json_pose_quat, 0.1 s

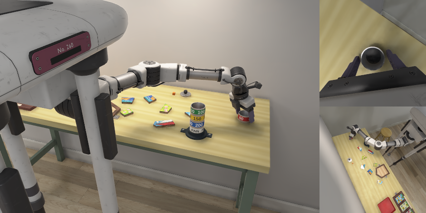R 777 -483 26, 26 -24 -93, -67 -74 1, 77. Base. Camera -331 -491 663, 81 31 -49, 35 -94 -1
{"arm": {"position": [0.777, -0.483, 0.026], "rotation": [0.068, 0.918, -0.353, 0.168], "gripper": 0.077}, "base": [0.000, 0.000, 0.000]}

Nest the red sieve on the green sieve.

{"arm": {"position": [0.777, -0.483, 0.027], "gripper": 0.048}}
